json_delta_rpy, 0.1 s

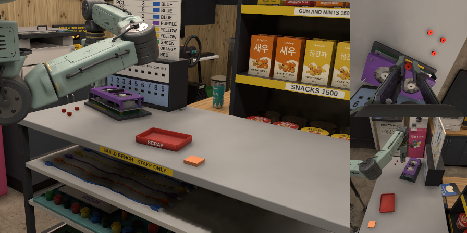R 652 252 120, 0 0 -100, -33 94 0, 13. Base. Camera -123 -876 400, 69 66 -29, 70 -72 4

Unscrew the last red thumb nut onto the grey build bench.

{"arm": {"position": {"x": -11.3, "y": 11.1, "z": -17.6}, "rotation": {"roll": -0.2, "pitch": 0.2, "yaw": -0.6}, "grip": 0.07}}
